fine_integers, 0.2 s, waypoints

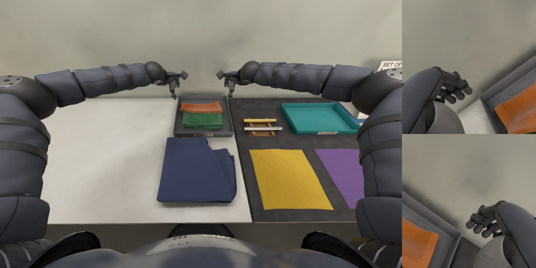R 726 -138 169, 21 7 -97, 97 7 22, 65, tips 15 7 124, 21 87 125, 4 87 125, -13 88 122, -28 88 109. L 723 129 169, 21 -7 -98, -97 8 -22, 65, tips 15 -7 124, 21 -87 125, 4 -87 125, -13 -88 122, -28 -89 109. Base. Head 0 52. Camera 126 0 569, 62 0 -78, 0 -100 0
72615,-13811,16887,20448,22195,2970,6536,1459,684,12412,2079,8707,12487,397,8732,12519,-1274,8752,12174,-2774,8839,10942,72273,12888,16865,-20429,22209,-2941,6529,1476,-666,12427,2119,-8698,12524,372,-8691,12546,-1268,-8761,12168,-2780,-8943,10914,0,0,0,0,9007

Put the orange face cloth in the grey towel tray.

70533,-14921,17881,20331,22073,3154,7154,1459,344,12412,2079,9044,12486,398,9040,12517,-1273,9092,12173,-2765,9142,10844,70185,14301,17761,-20332,22106,-3115,7139,1476,-327,12426,2118,-9034,12523,372,-9034,12545,-1267,-9100,12167,-2800,-9274,10808,1,0,-4,-8,9006
